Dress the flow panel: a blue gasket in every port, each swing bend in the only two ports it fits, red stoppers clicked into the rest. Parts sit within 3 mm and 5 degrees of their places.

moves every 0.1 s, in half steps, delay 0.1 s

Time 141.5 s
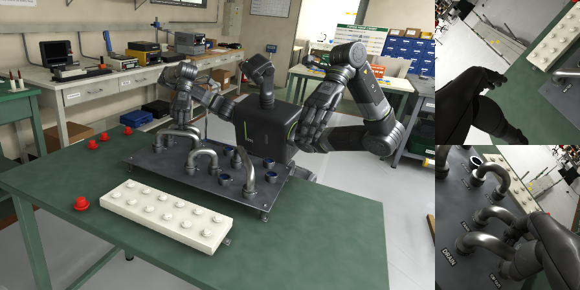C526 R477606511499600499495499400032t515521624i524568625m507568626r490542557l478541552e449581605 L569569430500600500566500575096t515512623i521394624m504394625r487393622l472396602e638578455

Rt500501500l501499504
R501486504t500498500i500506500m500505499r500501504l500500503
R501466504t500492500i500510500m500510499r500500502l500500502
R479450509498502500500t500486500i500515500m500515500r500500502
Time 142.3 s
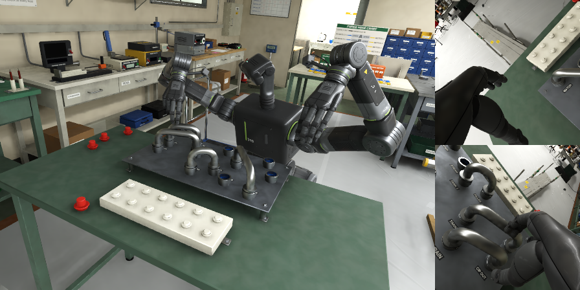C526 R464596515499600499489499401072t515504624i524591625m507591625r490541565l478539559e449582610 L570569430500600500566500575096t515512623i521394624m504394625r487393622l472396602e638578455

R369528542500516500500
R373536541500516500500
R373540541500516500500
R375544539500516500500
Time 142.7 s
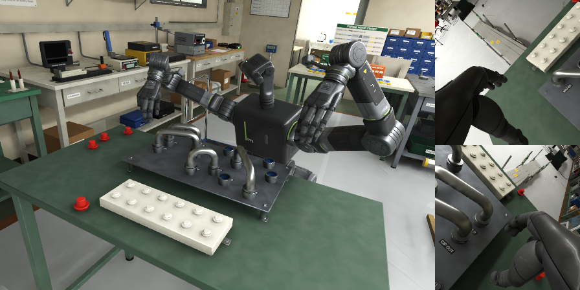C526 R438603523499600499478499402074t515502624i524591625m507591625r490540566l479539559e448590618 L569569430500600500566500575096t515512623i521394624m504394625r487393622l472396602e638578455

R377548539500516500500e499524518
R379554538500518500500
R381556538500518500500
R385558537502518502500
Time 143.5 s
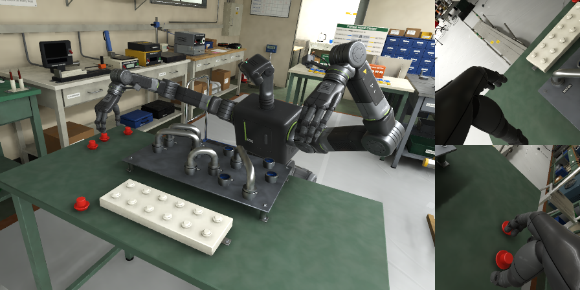C526 R392625537500600500457500410074t515502624i524591625m507591625r490540566l479539559e446599618 L569569430500600500566500575096t515512623i521394624m504394625r487393622l472396602e638578455

R485508507500502502500
hold
hold
hold
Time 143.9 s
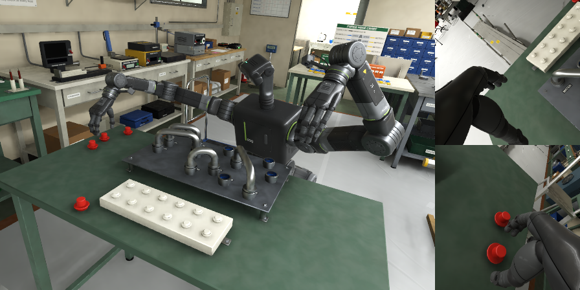C526 R388627539500600500456500410074t515502624i524591625m507591625r490540566l479539559e446599618 L569569430500600500566500575096t515512623i521394624m504394625r487393622l472396602e638578455

R502498500
hold
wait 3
R504496499e502492502
hold
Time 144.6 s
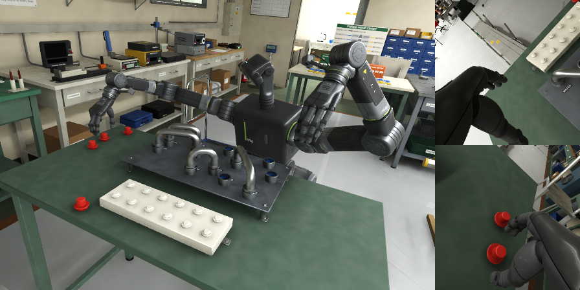C526 R388627538500600500456500410074t515502624i524591625m507591625r490540566l479539559e446599618 L569569430500600500566500575096t515512623i521394624m504394625r487393622l472396602e638578455

R504496499
hold
hold
hold
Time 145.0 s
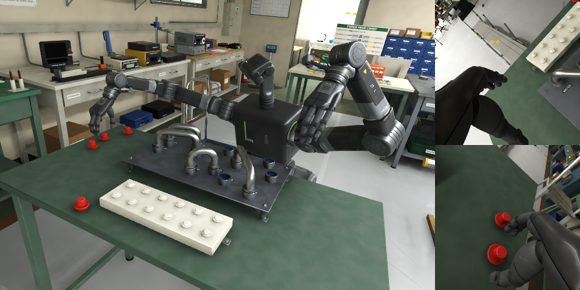C526 R388627538500600500456500410074t515502624i524591625m507591625r490540566l479539559e446598618 L569569430500600500566500575096t515512623i521394624m504394625r487393622l472396602e638578455

R502514500t500508500i500494500m500494500
R500528500t500513500i500489500m500488500
R500532500t500514500i500488500m500488500
R500522502t500512500i500488500m500488500
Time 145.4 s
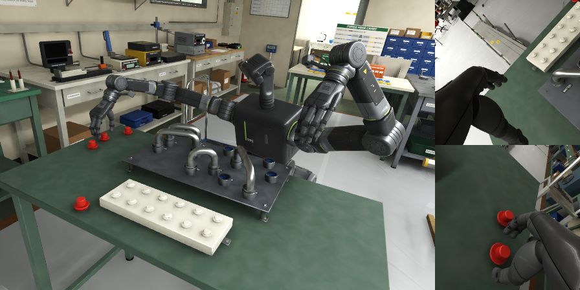C526 R388631538500600500456500410053t515513624i524582625m507581625r490540566l479539559e446600618 L569569430500600500566500575096t515512623i521394624m504394625r487393622l472396602e638578455

Rt500510500i500488500m500488500
R502500500498500500500t500509500i500488500m500489500
R502496500t500509500i500488500m500489500
Rt500509500i500488500m500489500
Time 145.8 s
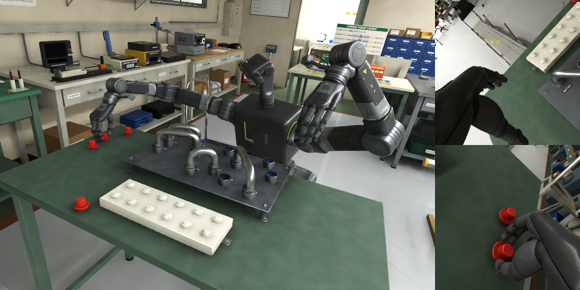C526 R388633538500600500456500410028t515525624i524567626m507568625r490540566l479539559e446601619 L569569430500600500566500575096t515512623i521394624m504394625r487393622l472396602e638578455

Rt500509500i500494500m500493500
Rt500508500i500495500m500495500
Rt501508497i499496498m499496498r500500499
Rt502519493i498490496m499490495r500500497l500500497
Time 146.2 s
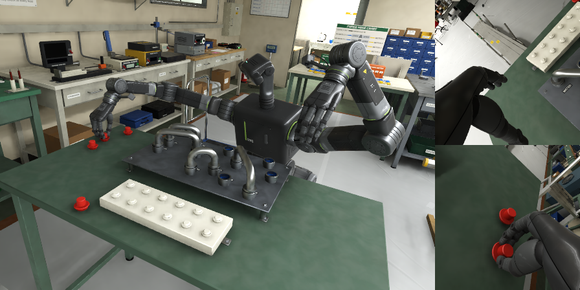C526 R388633538500600500456500410017t515529625i524560626m507563626r490540566l479539559e446601619 L569569430500600500566500575096t515512623i521394624m504394625r487393622l472396602e638578455

Rt503528488i497486494m499485492
R504496499t502520493i498491497m499490495r500500497l501500497
R514482498500498500500t501518494i499492497m499491496r500500497l501501498
R529464493500496500500l501501498
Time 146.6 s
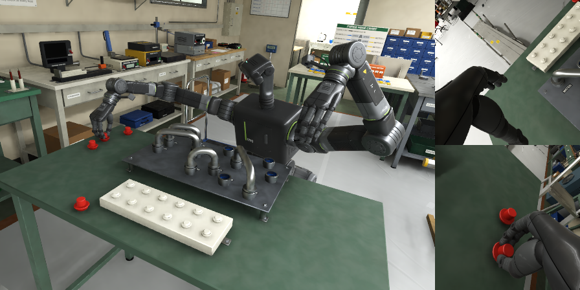C526 R389632538500600500456500410015t515531624i523560625m506562625r490540562l479540556e446600619 L569569430500600500566500575096t515512623i521394624m504394625r487393622l472396602e638578455

R561444486500490500500r500500497l500500498
R589432477500486500500r500501497l500500498
R611424472500482500500
R618424468500478500500t501520492i498490496m500489495r500501498l500501498e506472499
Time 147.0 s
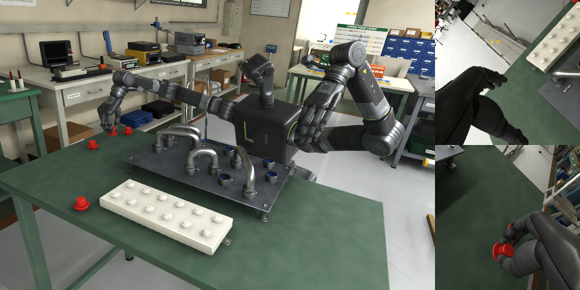C526 R404620533500600500464500407015t515531624i524559625m505562625r490541559l478540553e447598621 L569569430500600500566500575096t515512623i521394624m504394625r487393622l472396602e638578455

R622426468500478500500t502523491i498489496m500488495r500501498l500501498e505468493
R622424468500478498500t502526489i498488495m500486493e504466485
R623426470500476498500m500486494r500501499l500501499e502466477
R624424467500474498500t502528489i497486495m500484493r500501499e503460471
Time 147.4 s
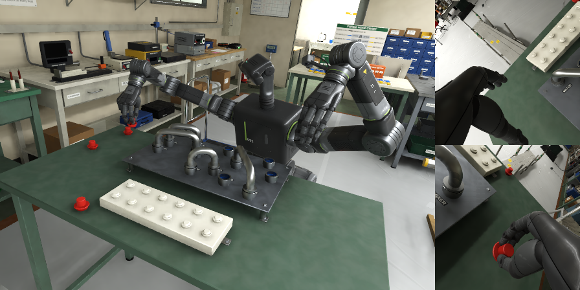C526 R428605527500600499479499402015t515531623i524559624m506562625r490541557l478541551e448591619 L569569430500600500566500575096t515512623i521394624m504394625r487393622l472396602e638578455

R626430467502476500500e504458465
R628436467500480500500t502525491i497488496m499486494r500501499e506456461
R632450466500480498500t502519493i498491497m499488495e508458460
R636464465500480498500t502521493
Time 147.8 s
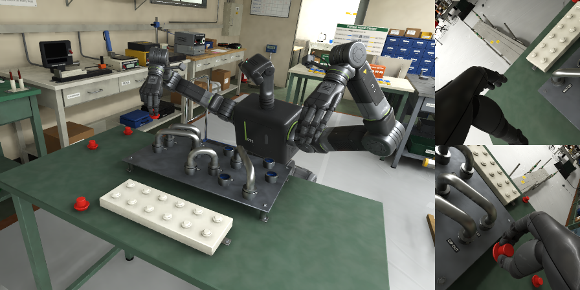C526 R453593520500600500494500400015t514531624i523559625m506563625r490543556l478542551e449583612 L569569430500600500566500575096t515512623i521394624m504394625r487393622l472396602e638578455

R640480465500480500500i499490497
R642492462500480500500
R640502463500478498500e513462445
R640510465500476498500t502520493i498492497e517462441
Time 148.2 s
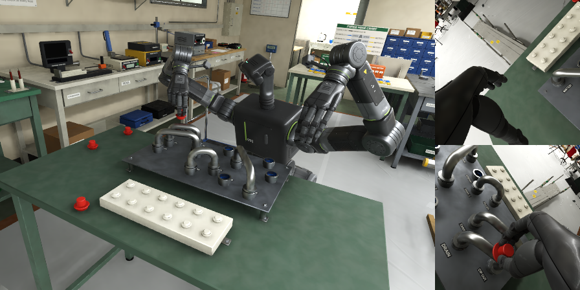C526 R481591512500600500509500400015t514530624i524558625m507563625r490543556l478542551e451575602 L569569430500600500566500575096t515512623i521394624m504394625r487393622l472396602e638578455

R640512465500476498500t503523491i498491496m499487494e520462434
R638516465500476498500t504526490i497489495m499485493e524466425
R634528466500478500500t504529489i497488495m498484493e528468422
R627544469498482500500e528476422
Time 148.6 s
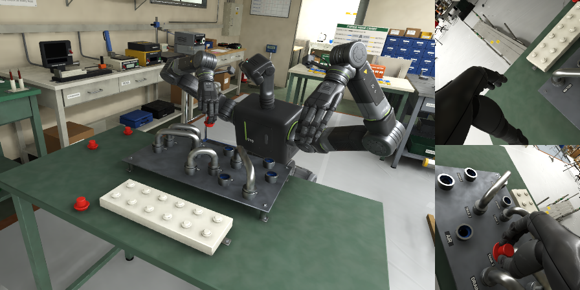C526 R509595504500600501525501403015t514531624i524558625m507562625r490543556l478542551e456568587 L570569430500600500566500575096t515512623i521394624m504394625r487393622l472396602e638578455

R595562476498486498500e518492438
R561576488500490498500
R526568496
R508548501
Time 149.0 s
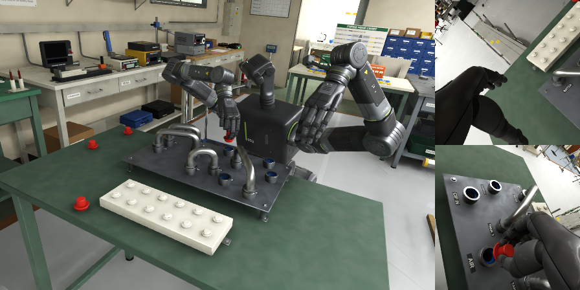C526 R523609500500600501532501405014t514531624i523558625m505562625r490543556l478542551e458567578 L570569430500600500566500575096t515512623i521394624m504394625r487393622l472396602e638578455

R500524502t503521493i499491497m501487495
Rt503519493i499492497m501488495
hold
hold
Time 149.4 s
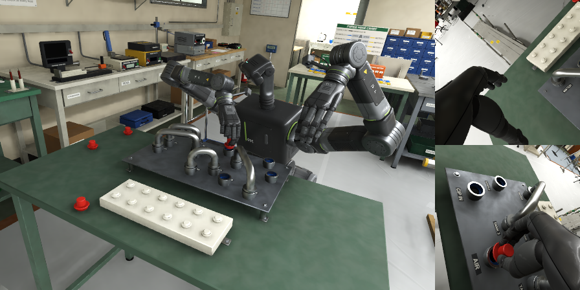C526 R523612500500600500532500405015t515530624i524558625m506562625r490543556l478542551e457569577 L570569430500600500566500575096t515512623i521394624m504394625r487393622l472396602e638578455

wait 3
R499498504
R497498505
hold
R499498504
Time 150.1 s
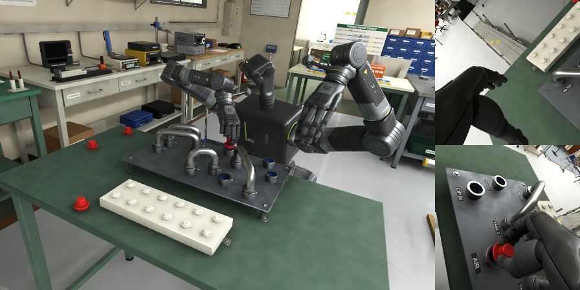C526 R523612501500600500532500405015t515530624i524558625m506562625r490543556l478542551e457569577 L570569430500600500566500575096t515512623i521394624m504394625r487393622l472396602e638578455

hold
hold
R501504504
R501512506
R501516506
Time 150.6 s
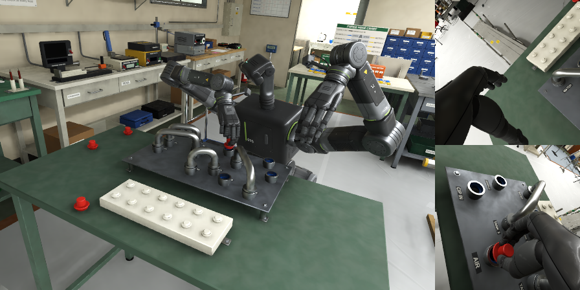C526 R523613501500600500532500405015t515530624i524558625m506562625r490543556l478542551e457569577 L570569430500600500566500575096t515512623i521394624m504394625r487393622l472396602e638578455

R501514504
R501514504
R501516504
R498516502
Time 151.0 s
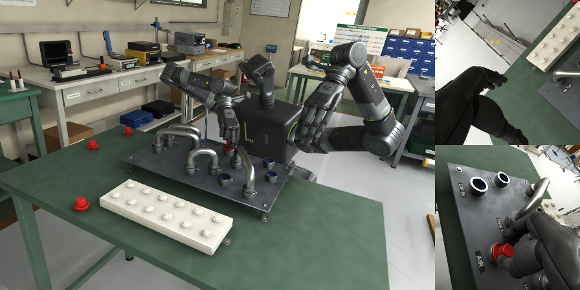C526 R523616501500600500532500405015t515530624i524558625m506562625r490543556l478542551e456570577 L570569430500600500566500575096t515512623i521394624m504394625r487393622l472396602e638578455

R498520502t502524492i498491497m499487494
R498524502t503526490i498490496m499486493e498504498
R498528502t504529489i497487495m499486494e498504498
hold
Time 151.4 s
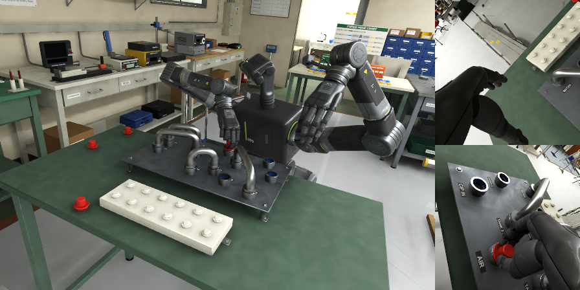C526 R523616501500600499532499405015t515530623i524558624m506561624r490543556l478542551e456570577 L570569430500600500566500575096t515512623i521394624m504394625r487393622l472396602e638578455

hold
Rt504529489
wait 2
R496518503
R496510503500500500500
R498502502
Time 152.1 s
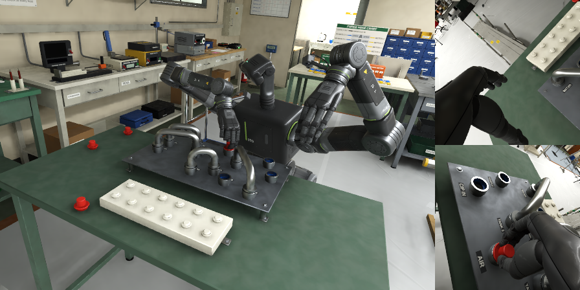C526 R523616501500600500532500405014t514530623i523557624m505561624r490543556l478542551e456570577 L570569430500600500566500575096t515512623i521394624m504394625r487393622l472396602e638578455

R498494502
hold
R498494502
hold
